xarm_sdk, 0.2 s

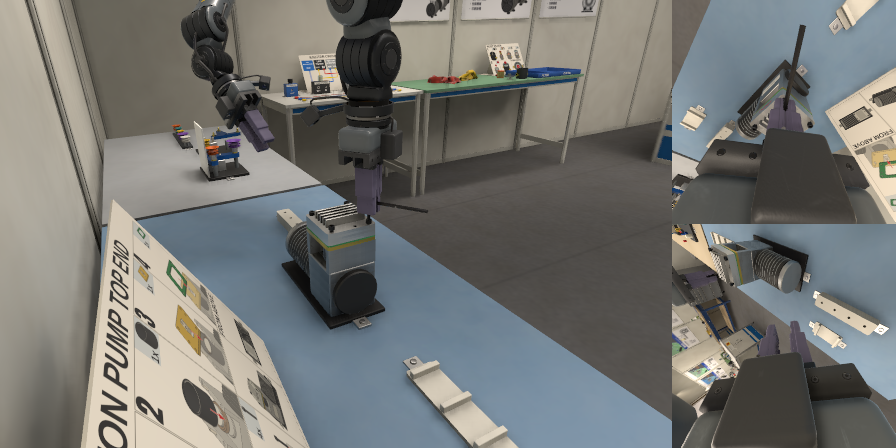R 299 -293 227, 0 71 -70, 0 -70 -71, 20. L 374 42 191, 0 0 -100, 98 21 0, 4. Base. Camera 854 408 434, -67 -61 -42, -66 75 -3
right.set_servo_cartesian([299.0, -292.7, 227.4, -134.8, 0.1, -0.2])
right.set_gripper_position(178)
left.set_servo_cartesian([374.4, 41.8, 190.8, -179.9, -0.1, 101.9])
left.set_gripper_position(40)
base.move(0.0, 0.0, 0.0)

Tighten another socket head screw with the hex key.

right.set_servo_cartesian([299.1, -292.5, 227.4, -134.8, 0.1, -0.2])
left.set_servo_cartesian([374.5, 41.9, 191.0, -179.9, -0.1, 73.4])
left.set_gripper_position(0)
base.move(0.1, 0.0, 0.0)
